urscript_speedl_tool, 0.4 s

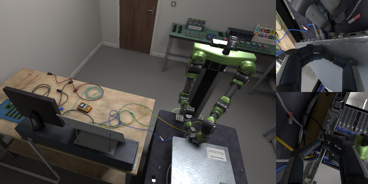R 566 1193 681, 20 21 -96, 42 -90 -11, 3, tips 0 -11 143, 12 15 146, -12 4 142. L 525 1169 630, -52 85 7, 68 47 -56, 0, tips 0 3 127, 12 -5 128, -12 -4 130. Base. Camera 2107, 6 70 71, 100 -8 0

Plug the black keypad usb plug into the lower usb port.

speedl(in_tool([-0.002, 0.005, 0.009, 0.20, 0.06, 0.10]), a=5) # right
rq_move(255) # right
set_thumb([0.000, 0.000, 0.000]) # right
set_index([0.000, 0.000, 0.000]) # right
set_middle([0.000, 0.000, 0.000]) # right
speedl(in_tool([0.000, 0.000, 0.000, 0.00, 0.00, 0.00]), a=5) # left
rq_move(255) # left
set_thumb([0.000, -0.019, -0.013]) # left
set_index([0.000, 0.016, -0.009]) # left
set_middle([0.000, 0.014, -0.008]) # left
set_base([0.000, 0.000, 0.000])
